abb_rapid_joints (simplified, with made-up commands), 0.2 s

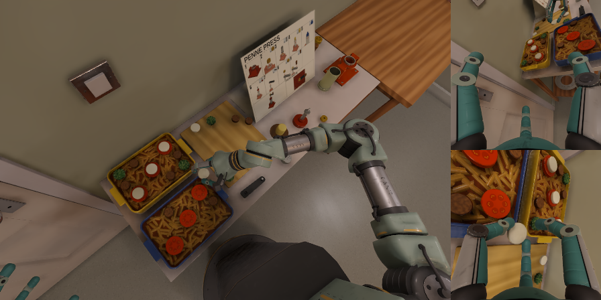R joints 78 33 -89 108 -129 54 -115, 537 13 107, 33 60 -73, 93 -9 35, 41, tips 0 -30 147, 22 13 146, -25 15 146. L joints 1 107 -32 91 -4 65 133, 442 462 247, 57 -74 -34, -81 -58 -9, 142, tips 0 82 147, 71 -41 147, -71 -41 147. Torso joints 319. Base. Camera 336 96 840, 29 -25 -92, -50 -86 7
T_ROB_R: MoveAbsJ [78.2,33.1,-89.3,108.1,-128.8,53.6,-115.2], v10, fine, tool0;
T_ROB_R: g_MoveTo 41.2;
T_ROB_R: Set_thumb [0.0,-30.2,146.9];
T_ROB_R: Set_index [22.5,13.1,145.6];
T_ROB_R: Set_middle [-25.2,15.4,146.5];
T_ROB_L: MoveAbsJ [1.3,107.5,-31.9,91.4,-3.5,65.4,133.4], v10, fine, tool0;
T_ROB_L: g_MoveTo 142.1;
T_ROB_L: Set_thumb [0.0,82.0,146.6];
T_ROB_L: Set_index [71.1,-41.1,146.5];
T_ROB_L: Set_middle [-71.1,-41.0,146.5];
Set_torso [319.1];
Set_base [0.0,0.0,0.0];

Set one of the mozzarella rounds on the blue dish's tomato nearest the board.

T_ROB_R: MoveAbsJ [77.6,29.9,-90.2,111.4,-131.6,54.9,-112.8], v300, fine, tool0;
T_ROB_R: g_MoveTo 26.6;
T_ROB_R: Set_thumb [0.0,-27.9,146.1];
T_ROB_R: Set_index [23.1,13.3,145.5];
T_ROB_R: Set_middle [-23.1,12.4,145.4];
T_ROB_L: MoveAbsJ [1.3,107.5,-31.9,91.5,-3.5,65.4,133.4], v10, fine, tool0;
Set_base [0.1,0.1,0.0];
